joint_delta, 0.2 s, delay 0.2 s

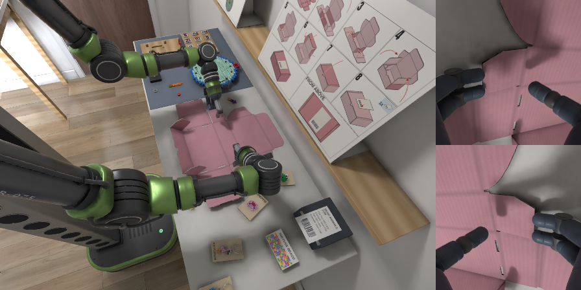R joints 4 15 70 55 -91 83, 551 -129 25, 0 27 -96, 1 -96 -27, 51, tips 0 -32 129, 12 36 132, -12 36 132. L joints 6 14 71 55 -91 83, 548 141 25, 0 -27 -96, 1 -96 27, 50, tips 0 32 130, 12 -35 131, -12 -35 131. Torso joints 681. Base. Camera 346 -415 723, 20 49 -85, 95 -32 3

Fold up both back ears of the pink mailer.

R493495541568480540492t500500500i500492498m500492498 L493494541568481537493t500500500i500508498m500508498 B500500500
